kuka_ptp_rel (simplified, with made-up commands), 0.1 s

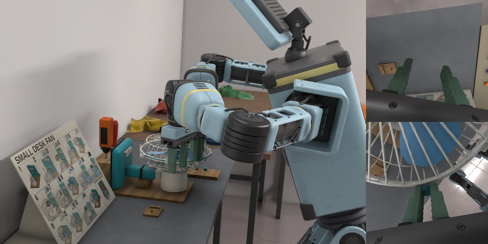R joints 116 9 -97 105 -85 81 -37, 371 40 172, -3 3 -100, -73 -68 0, 13. L joints 117 70 -87 126 97 -96 -144, 382 315 232, 0 0 -100, 35 94 0, 46. Torso joints 452. Base. Camera 121 1691 734, 17 -95 -26, -98 -19 5

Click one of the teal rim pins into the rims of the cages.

R: PTP_REL {A1 0.27, A2 0.08, A3 0.29, A4 0.17, A5 0.29, A6 0.23, A7 0.09}
R: GRIP(6.5)
L: PTP_REL {A1 0.03, A2 0.03, A3 0.02, A4 0.13, A5 0.02, A6 -0.02, A7 0.10}
